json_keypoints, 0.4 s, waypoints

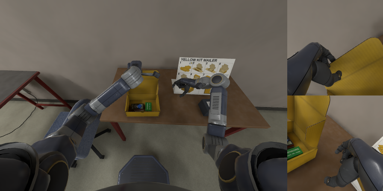R 539 -230 173, 0 34 -94, 86 48 17, 47, tips 15 5 124, 15 89 125, 6 44 74, -10 40 66, -21 39 60. L 593 29 279, 45 0 -89, -89 -1 -45, 7, tips 15 -31 123, 16 -63 124, 6 -43 74, -9 -40 65, -22 -39 59. Base. Head 0 52. Camera 110 -1 664, 62 0 -78, 0 -100 0
{"right": {"points": [538.8, -271.1, 285.3, 510.2, -246.1, 166.7, 567.6, -214.2, 178.3], "thumb": [15.0, 4.6, 124.2], "index": [15.1, 88.8, 125.4], "middle": [6.0, 43.7, 74.2], "ring": [-10.0, 39.7, 66.3], "little": [-21.4, 39.3, 59.7]}, "left": {"points": [539.1, 29.0, 385.7, 581.0, 29.1, 272.5, 605.0, 29.4, 284.5], "thumb": [15.5, -31.3, 122.9], "index": [15.9, -62.9, 124.2], "middle": [6.3, -43.3, 73.5], "ring": [-9.4, -40.1, 65.1], "little": [-21.6, -38.8, 59.0]}, "base": [0.0, 0.0, 0.000], "head": [-0.001, 0.899]}

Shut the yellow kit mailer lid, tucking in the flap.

{"right": {"points": [538.7, -271.0, 285.0, 510.0, -246.1, 166.3, 567.7, -214.2, 177.9], "thumb": [14.9, 4.4, 124.2], "index": [15.1, 89.1, 125.4], "middle": [5.8, 43.7, 73.8], "ring": [-10.0, 39.7, 66.4], "little": [-21.2, 39.3, 59.7]}, "left": {"points": [496.1, 28.0, 360.8, 567.8, 28.9, 263.6, 588.0, 29.1, 282.4], "thumb": [14.9, -33.8, 124.1], "index": [15.3, -68.2, 125.4], "middle": [6.2, -43.3, 74.4], "ring": [-10.3, -40.8, 65.7], "little": [-21.8, -38.8, 59.7]}, "base": [0.1, 0.4, 0.000]}
